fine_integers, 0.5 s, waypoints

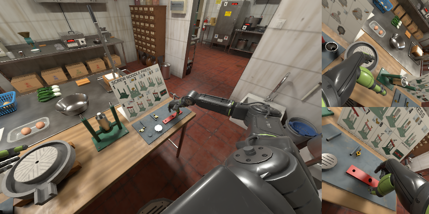R 509 -406 41, 1 1 -100, 99 14 1, 31, tips 15 15 124, 15 79 126, 6 44 74, -10 40 66, -21 39 60. L 470 257 270, 44 -77 -46, -57 -64 51, 96, tips 15 12 123, 21 -106 124, 4 -106 125, -13 -107 122, -28 -104 102. Base. Camera 92 -44 607, 62 -39 -68, -53 -85 0
50877,-40565,4100,-20595,-23672,-197,3131,1496,1480,12417,1549,7864,12562,590,4357,7430,-1001,4018,6576,-2111,3925,5962,46992,25716,26969,21295,-4677,8884,9600,1505,1199,12309,2111,-10566,12423,396,-10620,12530,-1255,-10690,12154,-2814,-10439,10221,0,0,0

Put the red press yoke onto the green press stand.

51006,-40555,1300,-20731,-23636,-88,3092,1502,1488,12419,1546,7867,12559,591,4359,7440,-1006,4031,6539,-2157,3917,5973,47016,25697,26959,21287,-4672,8882,9600,1503,1195,12310,2112,-10563,12425,394,-10616,12531,-1257,-10692,12153,-2816,-10438,10222,3,5,2
